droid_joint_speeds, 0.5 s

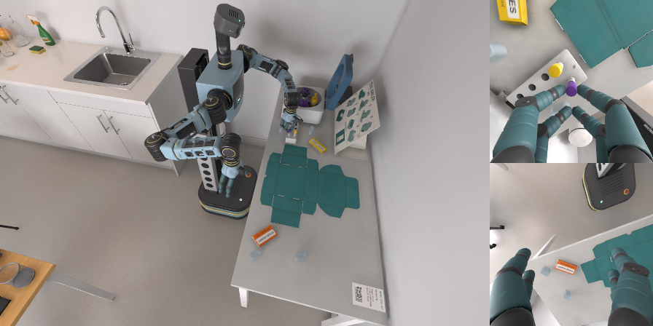R joints 99 128 -81 133 -83 106 115, 218 -472 271, 0 0 -100, 34 94 0, 112, tips 19 -66 131, 19 66 131, -19 66 131, -19 -66 131. L joints 54 36 -74 113 -119 95 -55, 387 94 84, 0 0 -100, -60 -80 0, 13, tips 19 15 132, 19 -15 132, -19 -6 132, -19 8 131. Torso joints 716. Base. Camera 403 -987 1094, -16 59 -79, 97 25 -1

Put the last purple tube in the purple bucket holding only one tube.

[0.00, 0.00, 0.00, 0.00, 0.00, 0.00, 0.00, 0.00, 0.000, 0.000, 0.000, 0.000, 0.000, 0.000, 0.000, 0.000, 0.000, 0.000, 0.000, 0.000, 0.05, 0.00, 0.04, 0.04, 0.06, 0.07, 0.03, 1.00, 0.000, -0.013, -0.005, 0.000, 0.017, -0.006, 0.000, 0.013, -0.007, 0.000, -0.009, -0.007, 0.000, 0.000, 0.000, 0.000]
